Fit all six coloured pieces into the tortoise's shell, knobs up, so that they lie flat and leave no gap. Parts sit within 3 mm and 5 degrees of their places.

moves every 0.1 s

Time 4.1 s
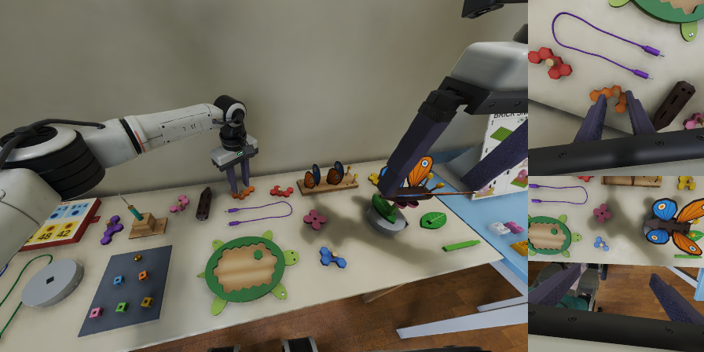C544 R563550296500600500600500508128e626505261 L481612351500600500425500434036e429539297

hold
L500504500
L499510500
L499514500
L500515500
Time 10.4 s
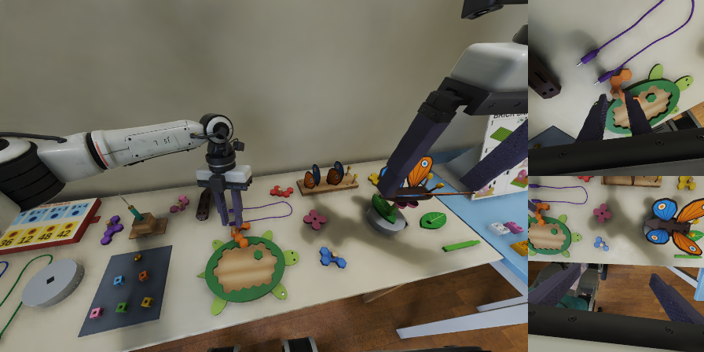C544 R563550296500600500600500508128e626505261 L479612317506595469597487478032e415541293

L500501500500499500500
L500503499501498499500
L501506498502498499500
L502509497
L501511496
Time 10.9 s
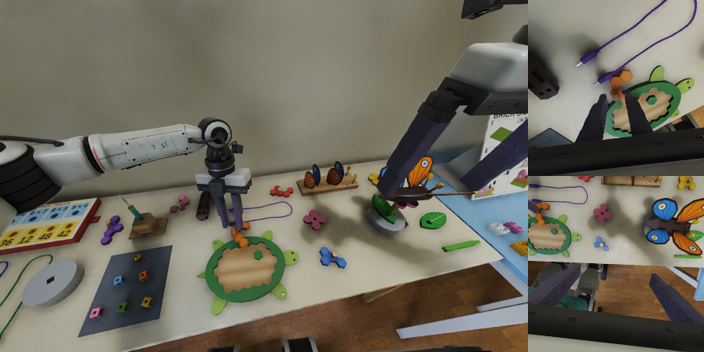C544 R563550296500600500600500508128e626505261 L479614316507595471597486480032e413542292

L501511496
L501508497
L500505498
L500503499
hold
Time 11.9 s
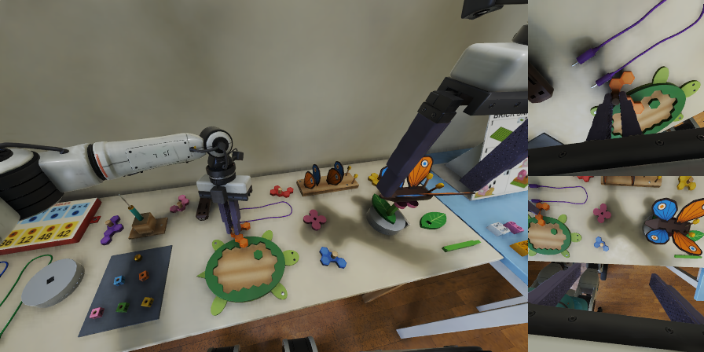C544 R563550296500600500600500508128e626505261 L479619315508595471597486481013e413544292

hold
hold
L500495500
L500489500
L500482500
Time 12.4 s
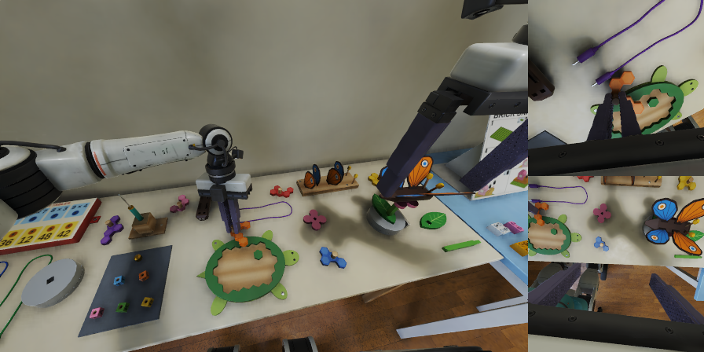C544 R563550296500600500600500508128e626505261 L479617315508595471597486481013e412543292

L500478500
L500480500
L500486499
L500493500
hold
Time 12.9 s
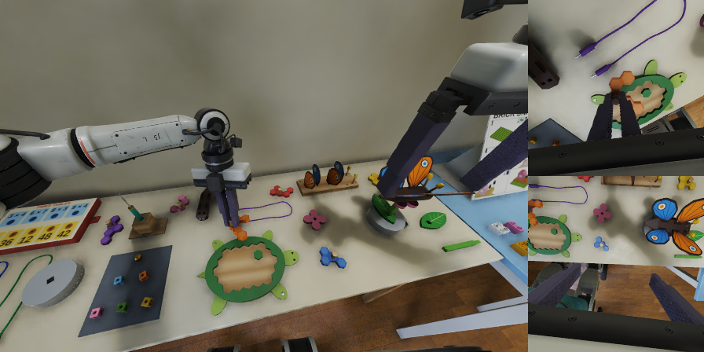C544 R563550296500600500600500508128e626505261 L479608314508595471597486481013e412539292

hold
hold
L500494500
L501488500501502500500
L505486497503510500500
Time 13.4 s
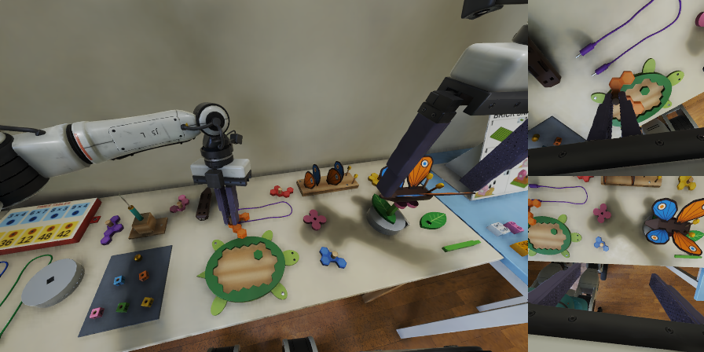C544 R563550296500600500600500508128e626505261 L479605314507596472596486477013e412538292

L509488494504520500500
L512492493505529501500
L513497493506534500500
L514499493506536499500
L513500492505536498500
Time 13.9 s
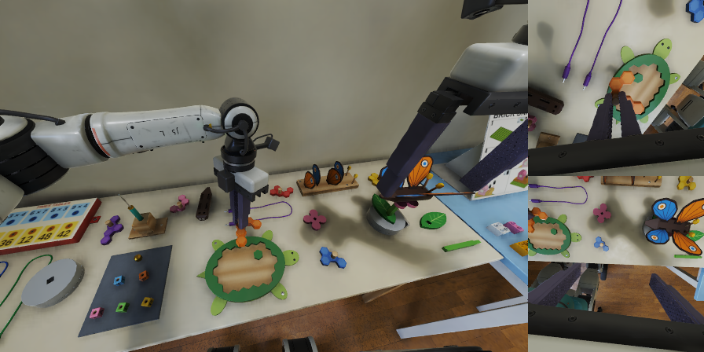C544 R563550296500600500600500508128e626505261 L486602310493598482566491426013e420534295

L512500494505536497500
L511501496504536497500
L513503495504536496500
L515505493503536495500
L515508493503536495500
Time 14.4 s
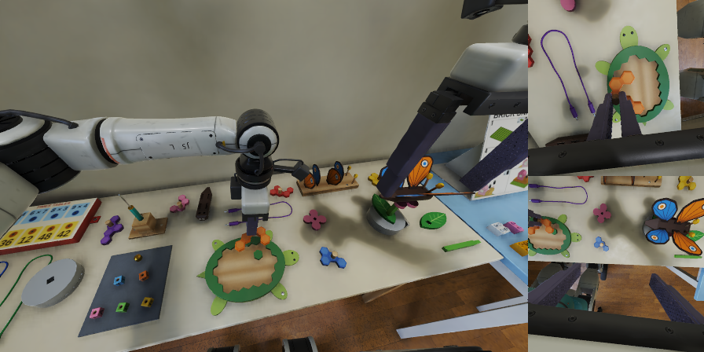C544 R563550296500600500600500508128e626505261 L494603307493600496502496400013e424534296

L513511494502536495500
L511513495501536494500
L509515496501535494500
L506517497500532496500
L503517498500526499500
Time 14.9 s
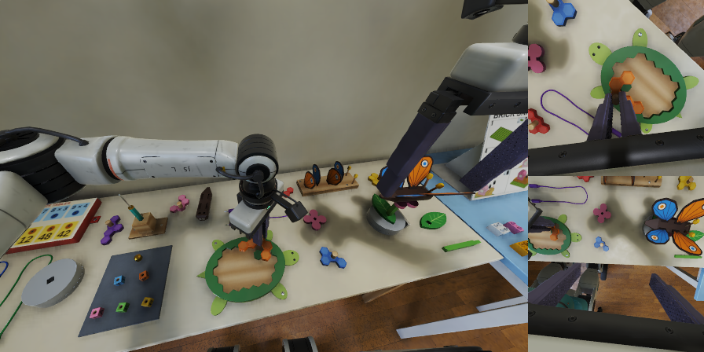C544 R563550296500600500600500508128e626505261 L499612305500600500441500419013e424539296

L501516499500515500500
L500514500
L500508500500501500500
hold
hold
L500500500
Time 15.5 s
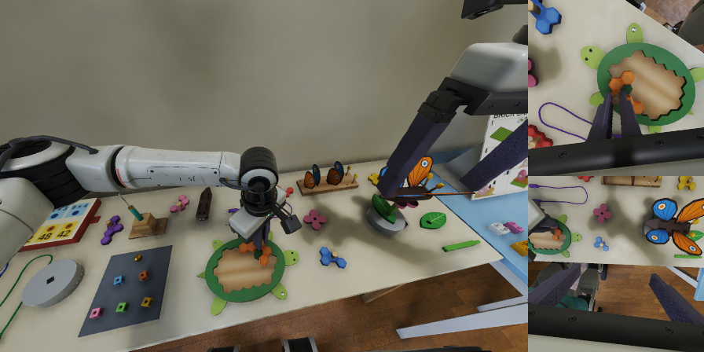C544 R563550296500600500600500508128e626505261 L499616305500600500434500425013e424542296

hold
L500501500
L501501501500501500500
L501502501
L500504500
L500504500
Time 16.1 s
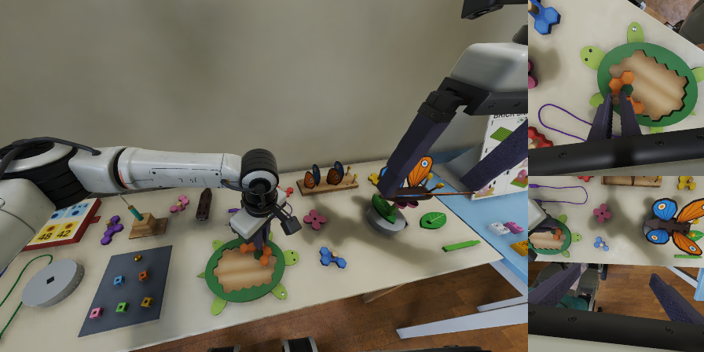C544 R563550296500600500600500508128e626505261 L499618305500600500433500425013e424543296

L500503500
L500504500
L500505501
L500506501
L500506501
hold
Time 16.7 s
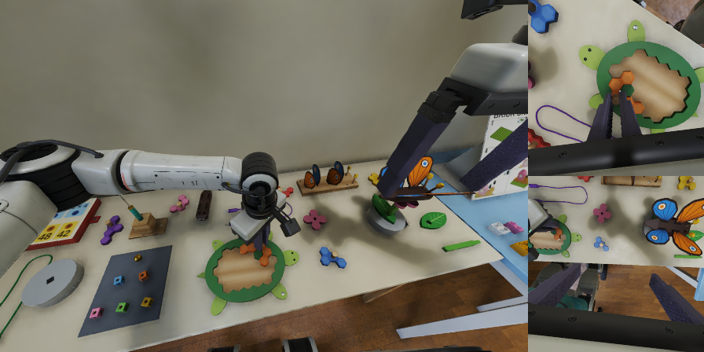C544 R563550296500600500600500508128e626505260 L499620305500600500434500425013e425544296

hold
hold
L500500500500500500510
hold
hold
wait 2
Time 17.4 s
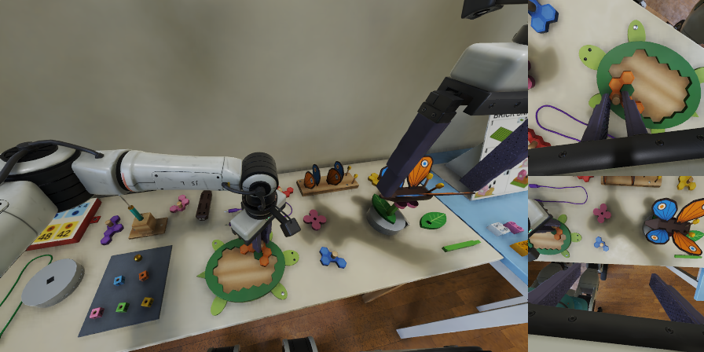C544 R563550296500600500600500508128e626505261 L499620305500600500434500425023e425544296

hold
L500499500
L500494500
L499486500
L494475498500498500500e495482500
L487468494500494500513e486478498
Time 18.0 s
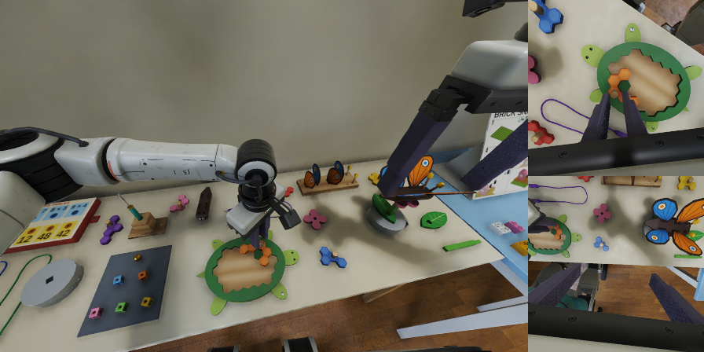C544 R563549296500600500600500508128e625505261 L497611304500600500435500424023e423539296

L470472486500486500500e469484491
L454481479500478500500
L446491476499473500500
L444497474499472500500
L444500474499472501500
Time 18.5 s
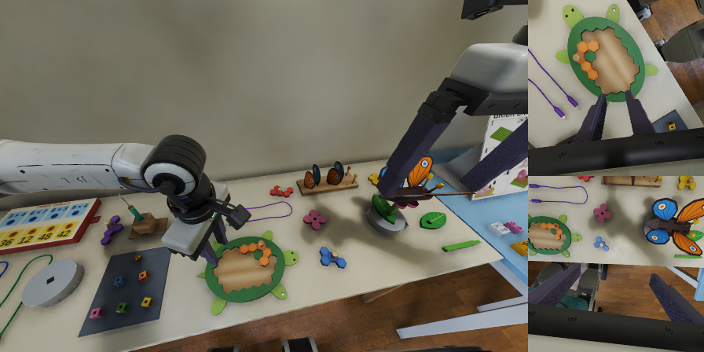C544 R563550296500600500600500508128e626505260 L474604294501600501470501405036e398535285

L443500475499471501500
L442501479499471501500
L441501484499472501500
L440501493499472501500
L439501502499471500500
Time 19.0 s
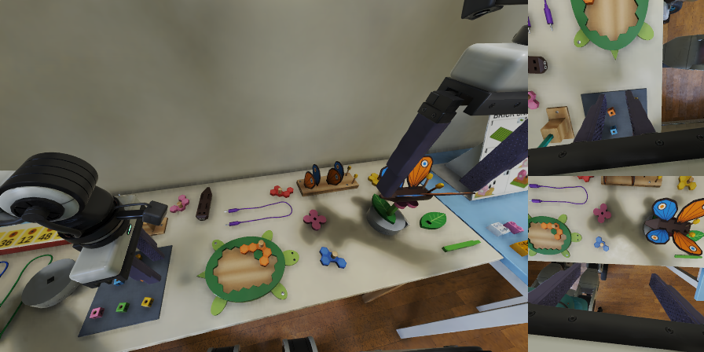C544 R563550296500600500600500508128e626505261 L442604285500600500524500403036e372536256

L440500512500471500500
L443500521500474501500
L447501530499481501500
Re500500500 L450501536499488501500e499497495
L452500539500494501500
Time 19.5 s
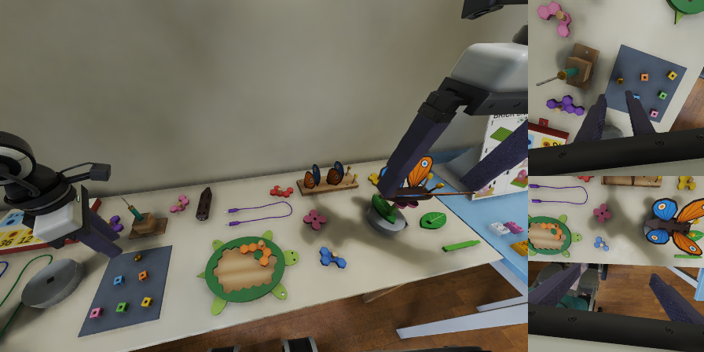C544 R563550296500600500600500508128e626505261 L409604299501600499562499422036e365536237

L454499541
L454500541
L455502540
L463510533
L473518525
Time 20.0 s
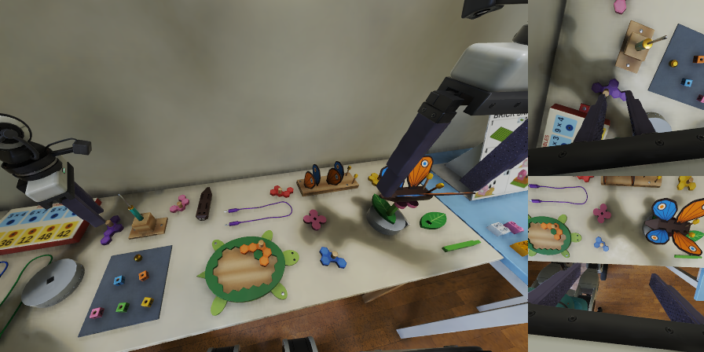C544 R563550296500600500600500508128e626505261 L386607319501600499563498422036e368537245

L485519515
L495515507
L499509503
L500503501
hold
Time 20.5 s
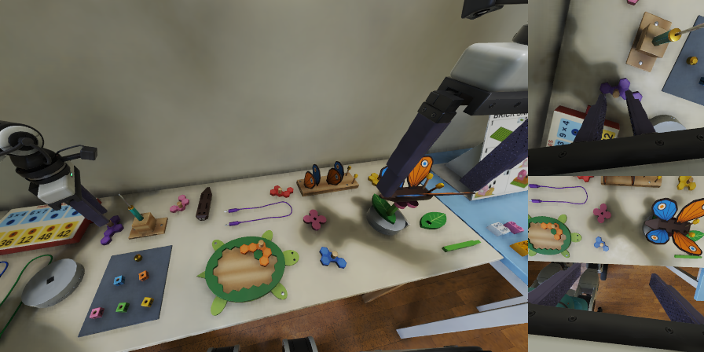C544 R563550296500600500600500508128e626505261 L383612322500600500562499422036e369538248

hold
L500504500
L499509499
L499514499
L500516499
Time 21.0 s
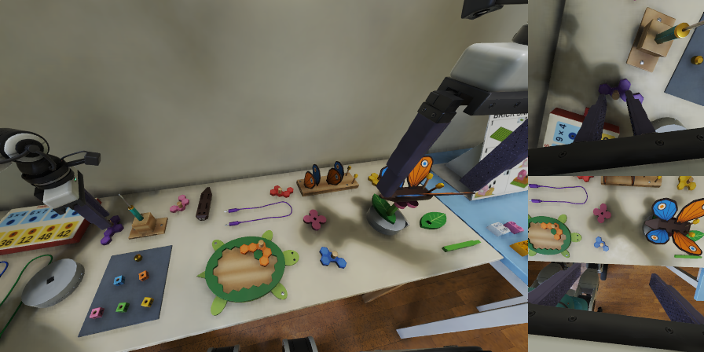C544 R563550296500600500600500508128e626505261 L383617321500600500562500422036e369539248

L501514500
L500512500
L500508501
L500504500
hold
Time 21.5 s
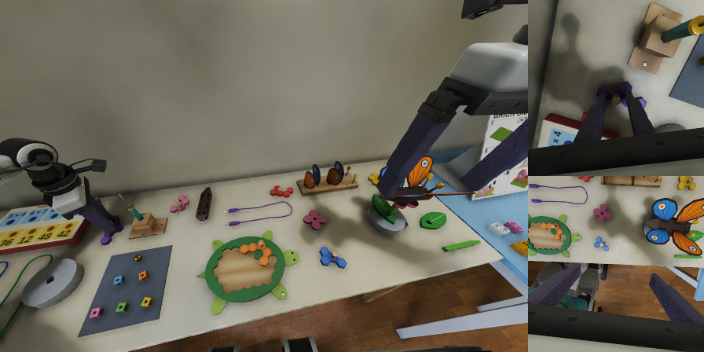C544 R563550296500600500600500508128e626505261 L383621321500600500562500422036e369541249

hold
L500500500500500500464
hold
hold
hold
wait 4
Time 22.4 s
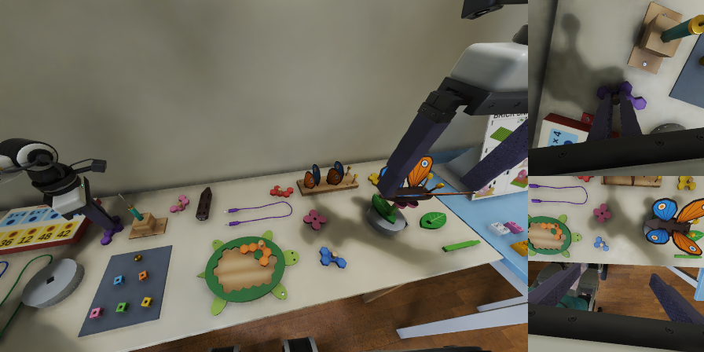C544 R563550296500600500600500508128e626505261 L383621321500600500562500422013e369541249

L500494500
L500487500
L502475498e498490497
L505465496e498488496
L512458488e497489490
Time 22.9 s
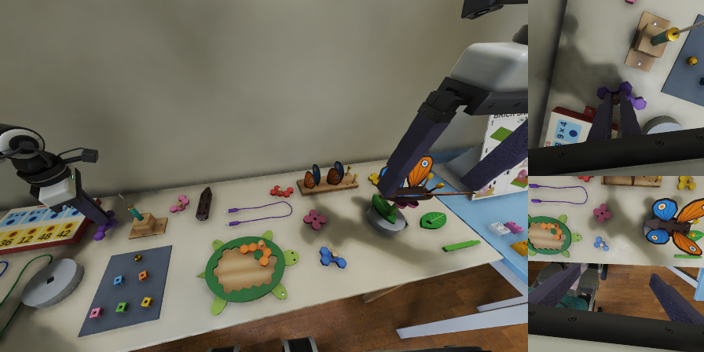C544 R563550296500600500600500508128e626505261 L384611321500600500562500422013e368538247

L522458479e496489486
L531467470
L538479464
L541490461499499500500
L543497459499497500500
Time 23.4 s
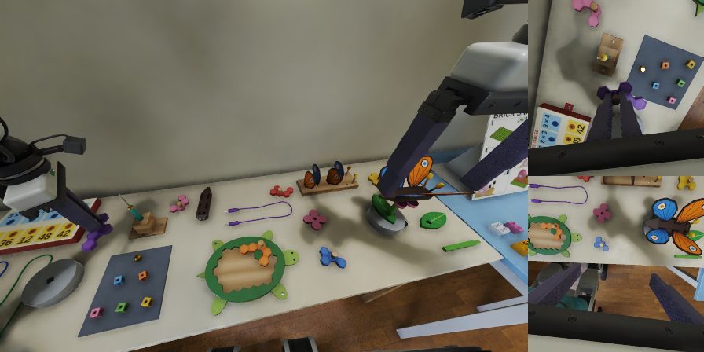C544 R563550296500600500600500508128e626505261 L401596304499600501563501422013e366534238

L545500460499489499500
L547501463499479499500
L550501468499474499500
L553501472499471499500
L556501477499470498500e512493537
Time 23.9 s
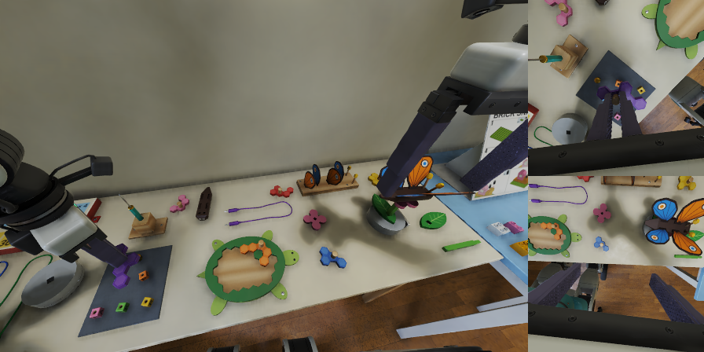C544 R563550296500600500600500508128e626505261 L427595285499600500587501451013e367534242

L558501483500471498500e520488548
L559500490500471499500e528490558
L560500495499470499500e538491562
L560501499499470499500e547490560
L560501502500470499500e554491554
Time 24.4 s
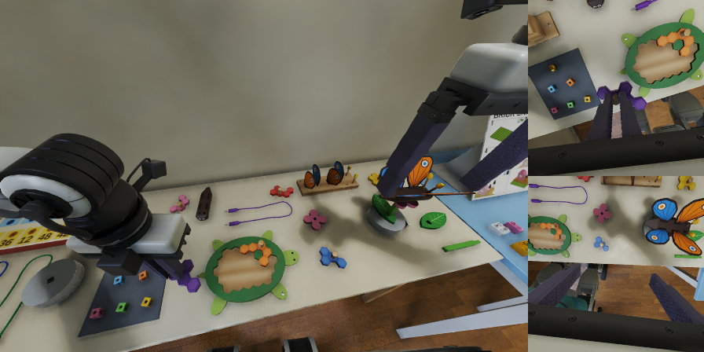C544 R563550296500600500600500508128e626505261 L459596280499600500600501505013e385528273

L560501503500470499500e556492546
L558505503500471499500
L551519503501473499500
L542534502501476499500
L527540502500484498500
